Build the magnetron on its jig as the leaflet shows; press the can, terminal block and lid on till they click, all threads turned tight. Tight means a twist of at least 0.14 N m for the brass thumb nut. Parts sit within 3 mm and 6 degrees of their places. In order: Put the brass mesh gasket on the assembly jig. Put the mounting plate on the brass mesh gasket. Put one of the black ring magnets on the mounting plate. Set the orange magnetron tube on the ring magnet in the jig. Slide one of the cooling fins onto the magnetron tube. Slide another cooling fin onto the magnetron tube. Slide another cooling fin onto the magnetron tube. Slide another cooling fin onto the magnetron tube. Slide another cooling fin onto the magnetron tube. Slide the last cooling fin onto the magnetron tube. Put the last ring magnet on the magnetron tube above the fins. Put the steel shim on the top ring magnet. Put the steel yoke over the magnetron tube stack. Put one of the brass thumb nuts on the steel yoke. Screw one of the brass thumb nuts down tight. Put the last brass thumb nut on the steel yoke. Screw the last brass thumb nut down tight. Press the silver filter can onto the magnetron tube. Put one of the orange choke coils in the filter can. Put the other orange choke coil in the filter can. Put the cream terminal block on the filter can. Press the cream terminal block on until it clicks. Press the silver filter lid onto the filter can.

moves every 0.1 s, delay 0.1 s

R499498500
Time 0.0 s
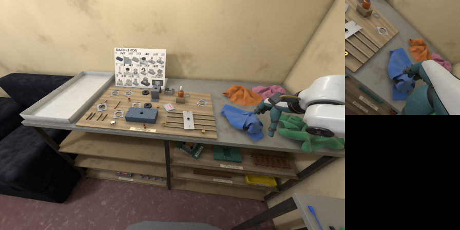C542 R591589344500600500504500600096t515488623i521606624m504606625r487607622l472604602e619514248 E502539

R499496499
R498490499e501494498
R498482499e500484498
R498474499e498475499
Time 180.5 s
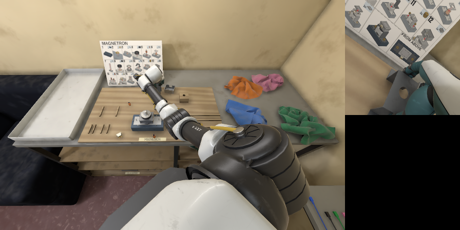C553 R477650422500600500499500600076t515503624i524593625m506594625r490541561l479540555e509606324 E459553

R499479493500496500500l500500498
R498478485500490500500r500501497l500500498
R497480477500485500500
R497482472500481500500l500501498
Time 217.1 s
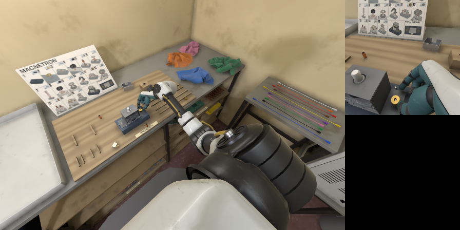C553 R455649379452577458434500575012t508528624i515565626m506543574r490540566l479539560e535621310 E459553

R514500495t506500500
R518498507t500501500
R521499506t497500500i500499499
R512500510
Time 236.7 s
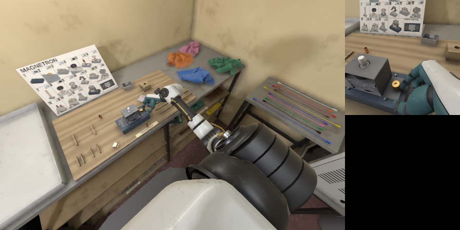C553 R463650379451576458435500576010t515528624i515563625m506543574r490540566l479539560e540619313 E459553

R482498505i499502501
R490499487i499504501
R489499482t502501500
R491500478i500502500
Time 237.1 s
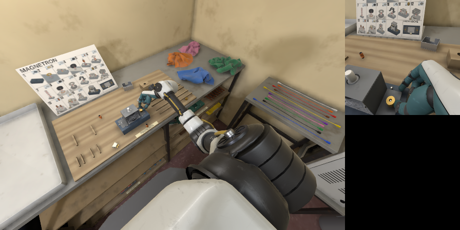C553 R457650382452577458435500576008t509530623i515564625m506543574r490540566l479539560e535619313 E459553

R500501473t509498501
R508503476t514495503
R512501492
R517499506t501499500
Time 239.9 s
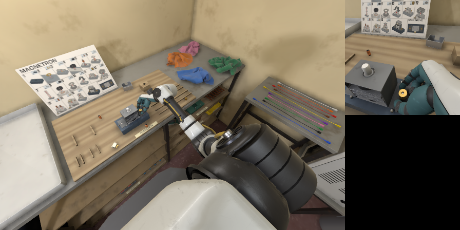C553 R457650375452577458435500576012t517528624i515566625m506543574r490540566l479539560e539622309 E459553

R521499506t497500500
R520499501
R513499498t498500500i500493499
Ri500494499
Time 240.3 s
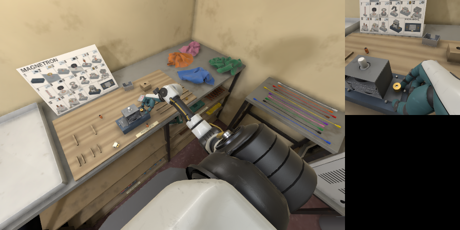C553 R464650377451576458435500576013t516528624i515568626m506543574r490540566l479539560e546620310 E459553

Ri500494499
Ri500493499
R498499502i500492499
R487499516
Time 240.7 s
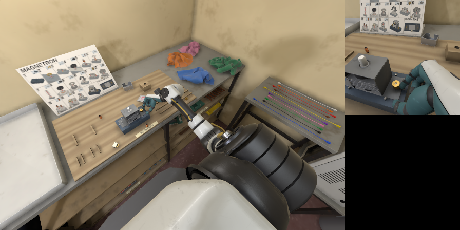C553 R464650377451576458435500576013t515528624i515568626m506543574r490540566l479539560e546620311 E459553

R475499528501500499500
R477498516i500499499
R486498495i500503500
R491499483i499504500
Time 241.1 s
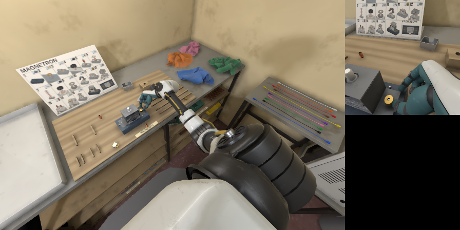C553 R457650384452577458435500576010t514527624i516561625m506543574r490540566l479539560e535618314 E459553

R488499480
R495501476t506499501
R504502473t511497502
R510503483t515496503
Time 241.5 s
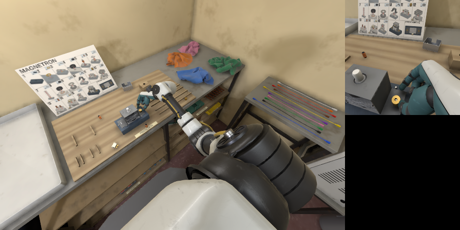C553 R456650378452578459435500576008t508531623i515564625m506543574r490540566l479539560e536622309 E459553

R514500500t505498501
R519498507t499500500
R520499506i500498500
R502500516
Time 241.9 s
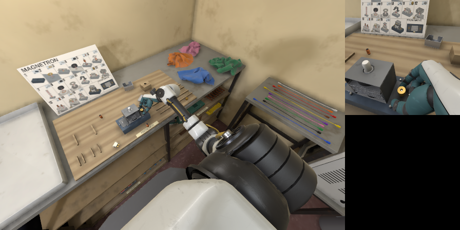C553 R462650377452577459435500576014t517528625i514570626m506543574r490540566l479539560e545620311 E459553

R482499526t499500500i501495500
R476497515i500498500
R485498495i500499500
R490499483
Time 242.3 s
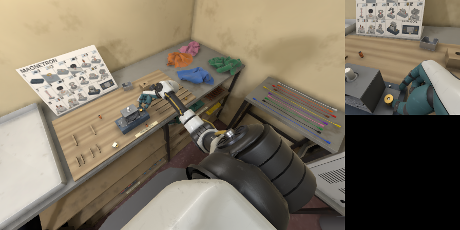C553 R457650384452577458435500576012t514527624i515565626m506543574r490540566l479539560e535618314 E459553

R488500481
R495501476t507498501
R505503473t512497502
R510503482t515495503
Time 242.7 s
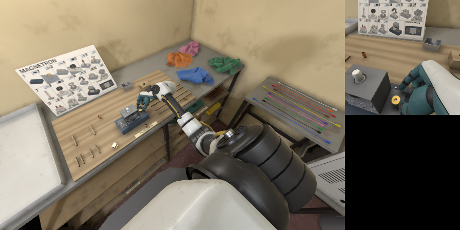C553 R456650378452578459434500576009t508530623i515565626m506543574r490540566l479539560e536622309 E459553

R514500500t505499501
R519498507t499500500i500499499
R519499507t497501499
R502499517i500495498
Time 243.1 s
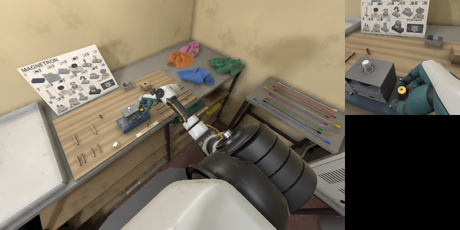C553 R462650377452577459435500576014t517528625i515570626m506543574r490540566l479539560e545620311 E459553

R482498526i500494499
R477497514t499500500i500498500
R486499494i500500501
R490499483
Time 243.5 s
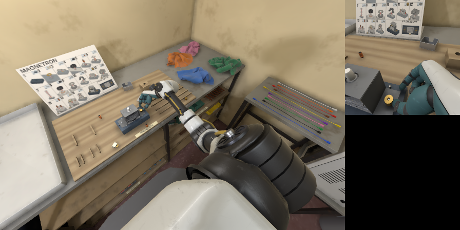C553 R457650383452577458435500576011t514528624i515565625m506543574r490540566l479539560e535618314 E459553

R488500481
R495501476t507498502
R505503473t512497503
R510503482t516494503
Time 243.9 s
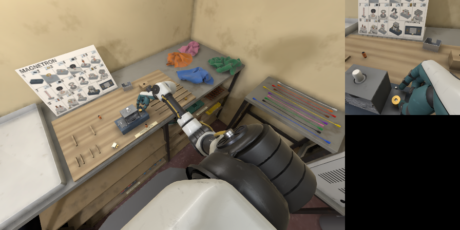C553 R456649378452578459434500576008t507531623i515566626m506543574r490540566l479539560e536622309 E459553

R514500500t507498501
R519498507t502499500
R520499505t497500500i499498499
R508500507t496501499i500494498
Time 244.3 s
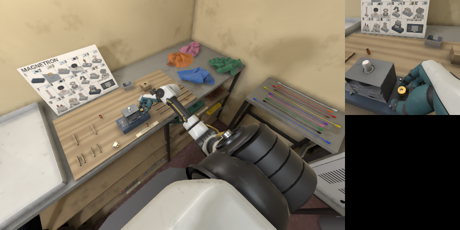C553 R462650377452577459435500576015t519527625i515571627m506543574r490540566l479539560e545620311 E459553

R492499510i500493498
R483498505
R485497498500499500500i500500501
R491499495500493500500i500501501
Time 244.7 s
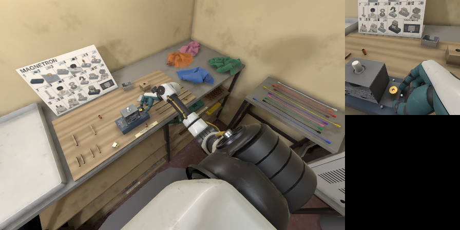C553 R459650379452577458435500576011t515528624i515564625m506543574r490540566l479539560e538620312 E459553

R496498498500487500500
R499498501500483500500
R499498501500482500500
R498498501500482500500
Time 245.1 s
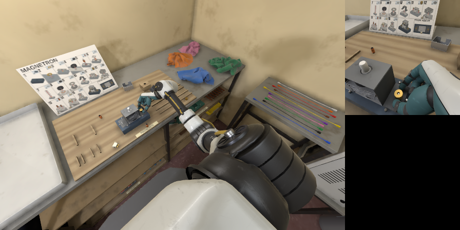C553 R458651379460577450422500563011t515528624i515565626m506543574r490540566l479539560e533616319 E459553

R497498500500482500500
R498498499501482500500
R498498499501482500500
R498498499500482500500
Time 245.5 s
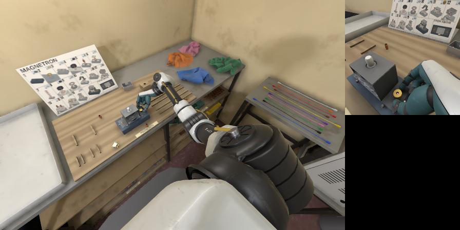C553 R458651379473577442409500542011t515528624i515565626m506543574r490540566l479539560e524608326 E459553

R498498499500483500500
R499498499500489499500
hold
hold
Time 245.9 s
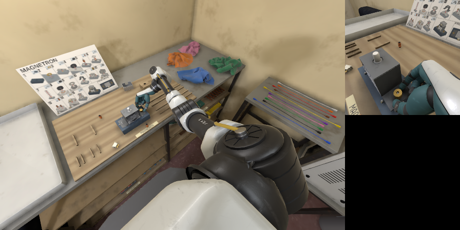C553 R458651379485577437403500524011t515528624i515565626m506543574r490540566l479539560e516600332 E459553

hold
R500498498
hold
R499498497
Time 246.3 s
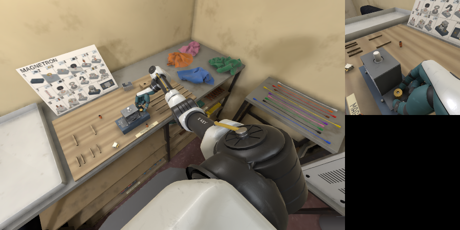C553 R458650379485577438403501524011t515528624i515565626m506543574r490540566l479539560e516600332 E459553

hold
R500498497
hold
hold
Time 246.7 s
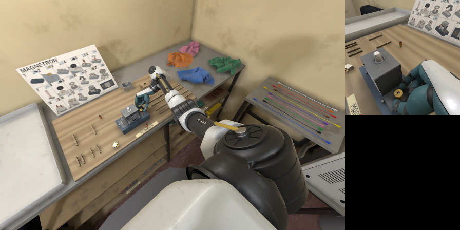C553 R457650379485577438403501524011t515528624i515565626m506543574r490540566l479539560e516601331 E459553

R501498497500500501500t499504501i500494500
R500498497
R500498497t500505500i501493500
R500498498500501500500t500507499i500498499
R501499498500507500500t500507499
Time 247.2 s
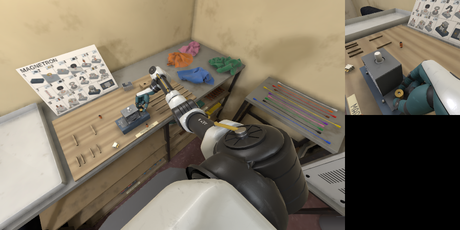C553 R457650378484577438403500524005t515532625i516561626m506543574r490540566l479539560e517601331 E459553

R502499498500515500500t501515495i502483494m500500499r500500499l500500499
R503498497500519501500t503529487i506469486m501500497r500500497l500500497
R502498496500520501500t505539479i509459477
R502498496500520500500m500500497r500500497
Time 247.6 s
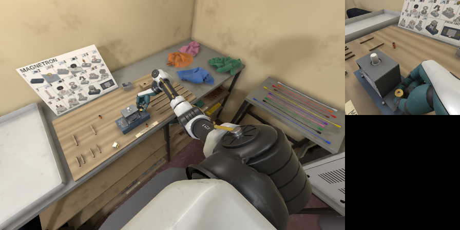C553 R458650378473577442409500542001t514535624i516559626m506543572r490540564l479540558e528611324 E459553

R501499495500520500500t507536481m500500497r500500497l501500498
R500499495500520500500t509533482m500500497l501501498
R500499494500519501500t510531484m500500497r500500497l501501498
R499499494500519501500t511530484m500500497r500500497l500500498
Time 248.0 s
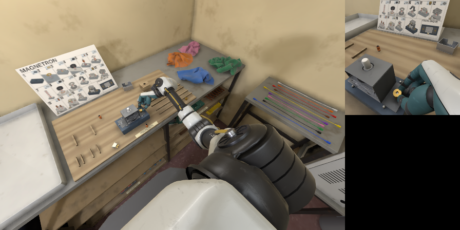C553 R458650378458577452424500565000t510540622i516558625m507544569r490540561l479540555e536618315 E459553

R498499492499519501500t510528485i508465479m500500497l500500498
R497498489500520501500t508527485i507469481m500500497r500501497l500500498
R496498489500520501500t508525486i506472482m500500497l500501498
R495498489500519501500t508523487i506473483m500501498
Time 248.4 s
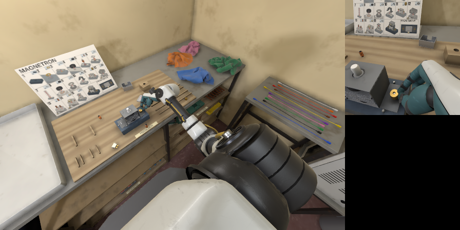C553 R459650378447577465444499583000t511546620i517552624m507544565r490540558l479540553e540623304 E459553

R495498490499519501500t508522488i506473484r499501499l500501499
R495499490499519501500r499502499
R495499491500518501500i507471482
R495498491500512501500t509521488i507470482
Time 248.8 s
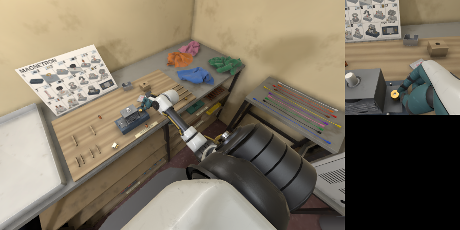C553 R459650378440577480468499595000t510548619i517553624m507545564r490542556l478541551e537628295 E459553

Rt509524487i507467480
Rt510524486i508466479m500500499
hold
R495499494i508465478
Rt505513494i504481491
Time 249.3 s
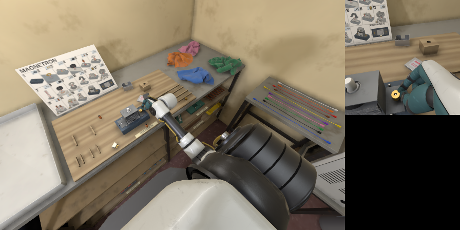C553 R459650378438577485476499597000t509549619i516554624m507545563r490542556l478542551e536628293 E459553

Rt499500500i500499500m500500501
Rt500498500i500502500
Rt501495501i500503500
Rt504483503i500509499m500500502r500499502l500499502
Rt507475506i499510499m500498504r500499504l500499504
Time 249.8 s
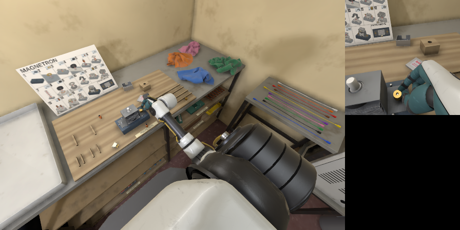C553 R459650378438577485476499597000t507551617i516559625m507545564r490542556l478542551e536628293 E459553

Rt510469508i499510500m500499503l500499503
Rt512466509i499504501m500498505r500499506l501498503
Rt515463508i500500501m500500507l501498503
Rt516461507m500500503r500499505l501499503
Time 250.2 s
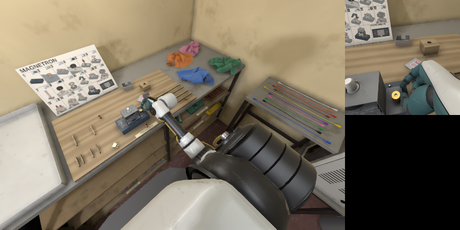C553 R459650378438577485476499597000t509543618i515569625m507543569r490541562l478539556e536628293 E459553

Rt517459506i500498500m500500502r500500502
Rt519460504m499501502r500500502l500500502
Rt501498501m499500502
R498499498499499501500t501500501
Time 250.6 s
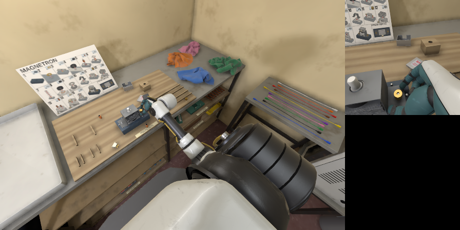C553 R459650378438577485475499597025t519515625i515567626m506543573r490540566l479539559e537628294 E459553

R498499498499493501500t500503500m500500501
R497500500500486500500t500504500
R498499502500482500500t499505500
R499499502500480500500t498506499
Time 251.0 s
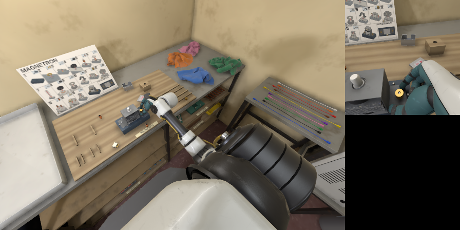C553 R458650378440576477463499593022t519519626i515567626m506543574r490540566l478539559e539626300 E459553

R499498502500480500500t497506499
R499498502500481500500t498505499
R498498501500481500500
R498498501500481500500
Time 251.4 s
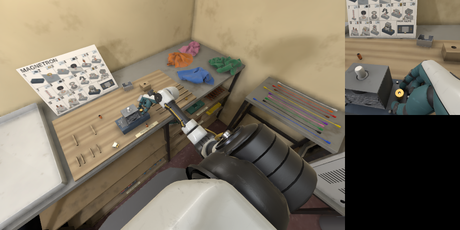C553 R458650378448576461440500580015t516525625i515567626m506543574r490540566l478539559e539621309 E459553

R498498501500481500500
R498498501501481500500t499500500
R498498500501481500500
R498498500500481500500
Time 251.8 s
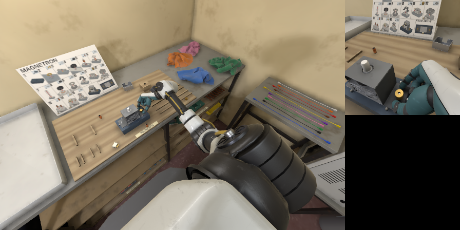C553 R458650378460576450421499562014t516526625i515567626m506543574r490540566l478539559e533616318 E459553

R499498499500488500500
hold
R500498498
hold
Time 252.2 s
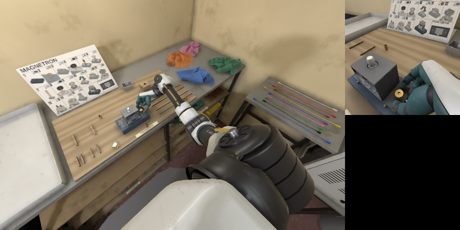C553 R458650378467576444413499550014t515526624i515567626m506543574r490540566l478539559e530613321 E459553

hold
R500498499500500499500t500505500i500495500
hold
Rt500505500i500494500
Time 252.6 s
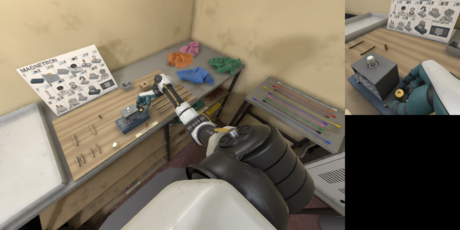C553 R458650378468577444413500550011t515528625i515565626m506543574r490540566l478539559e530613322 E459553

R500499499500501499500t500505500i501494500
R501499498500507499500t500505500i501494500
R501499497500514500500t500503500i500499500
R502498496500518500500t501515495i502485495m500500499r500500499l501501499
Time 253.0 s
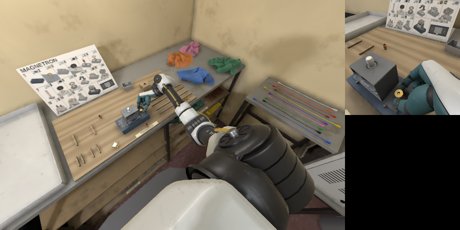C553 R458650378465577446416501555005t515532625i516561626m506543574r490540566l478539559e533615319 E459553

R502499496500519500500t503529487i505471486m500500497r500500497l501501498
R501499497500520500500t506538480i508461477l501501497
R501499497500519501500m500500497r500500497
R500499495500519501500t508535481i508462477m500500497r500500497l501500498
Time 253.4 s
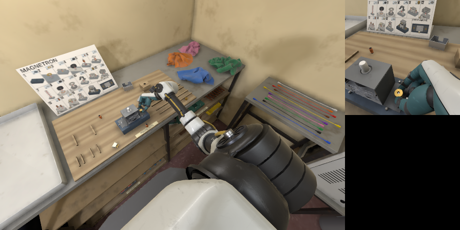C553 R458650378453577458434501575000t512538623i516558625m506543572r490540563l479540557e539621310 E459553

R499499494500519501500t510533483m500500497r500500497l500500498
R498499494500520500500m500500497r500500497l500500498
R497499493500520500500
R494498491500519501500t508524487i506472484m500500497r500501497l500501498
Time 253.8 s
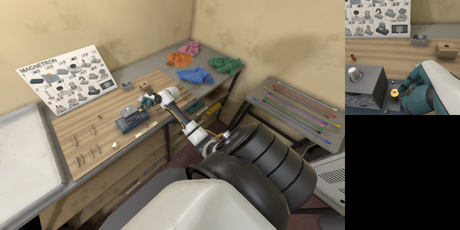C553 R459650378443577472456500590000t511544621i517552623m506543568r490540560l479540554e539626300 E459553

R494498491500518501500t507519491i505477488m500500497
R494498492499512502500t507515493i504481490
R495499493499505501500t507509496i504480491m500501499r500501499
R495499494t508512495i505477489
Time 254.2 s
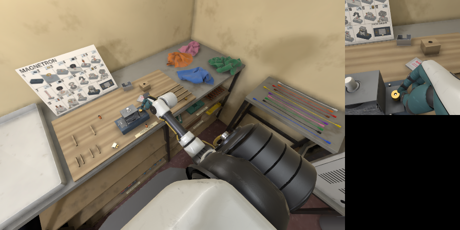C553 R459650378438577484475500597000t510549619i517554624m506544565r490541558l478541553e537628293 E459553

Ri505476489r500501500
Rt508514494i505475487
Rt507511495i504478489m500500501r500500501l500500501
Rt507498501i502492496m500499503r500498503l501499503
Rt506483504i499508500r500498507l500499503
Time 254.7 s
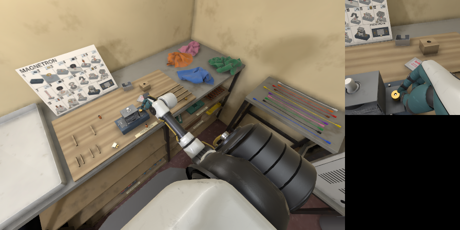C553 R459650378438577485476500597000t510549619i517554624m506544565r490542558l478541553e536628293 E459553

Rt505477505i498513501m500499507l501498504
Rt507473506i498514501
Rt509469507i499509501m500500505r500500502l501499503
Rt511467507i499503500l500500502
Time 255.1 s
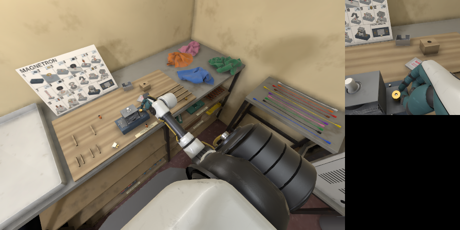C553 R459650378438577485476500597000t508545618i515567625m506543572r490540565l479539557e536628293 E459553

Rt514465507
Rt514469504i500499500m500500501
Rt500501500
Rt499503500
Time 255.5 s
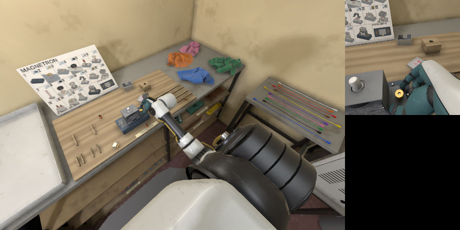C553 R458650378438577484475500597023t518518625i515568625m507543574r490540566l479539559e537628294 E459553

Rt499506500
Rt499507500
Rt498505500
hold
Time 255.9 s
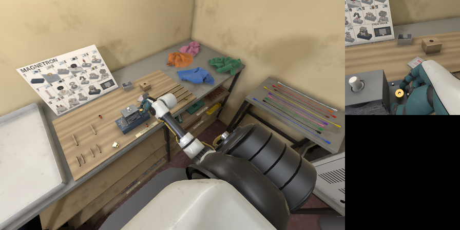C553 R458650377438576484475500597017t517524625i515568625m507543574r490540566l479539559e536628294 E459553

R500499500t499502500
R500499501
hold
hold
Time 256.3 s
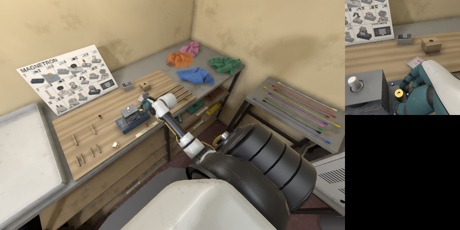C553 R458650378438576484475500597015t515526625i515568625m507543574r490540566l479539559e536628294 E459553

hold
R501487499501499499500t500499500i500501500
R504477501501497498500
R509480505502492494500
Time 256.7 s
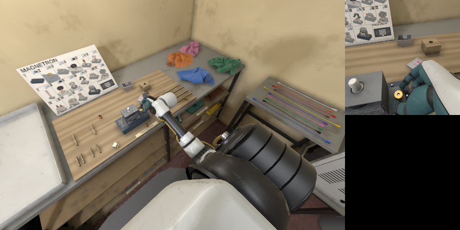C553 R459646378439577483474500596015t515526625i515568625m507543574r490540566l479539559e537628296 E459553

R514491508503487491500
R517498510504484489500
R518499510505483489500
R518499510506483489500
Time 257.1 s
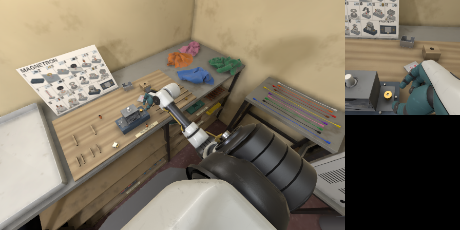C553 R466645382454586477455500589016t515525625i515569625m507543574r490540566l479539559e542623305 E459553

R519500509507483489500
R519500509507483490500
R519500509507483490500
R518499509508483491500
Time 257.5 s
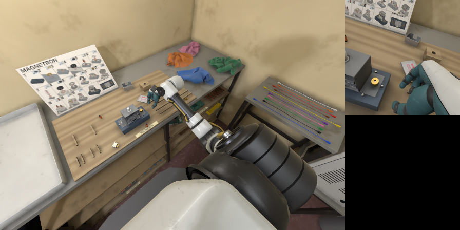C553 R474646386472593476435500576016t515525625i515569625m507543574r490540566l479539559e545619313 E459553

R518500508509483491500
R519500508509484492500
R518500508510484492500
R519500508510483493500
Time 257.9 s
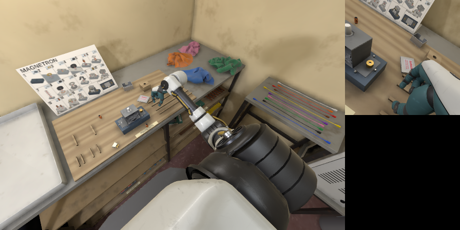C553 R482647390488598484420500560016t515525625i515569625m507543574r490540566l479539559e548615317 E459553

R519501507510483493500
R520500508511484494500
R519500507511484495500
R520501507512483495500
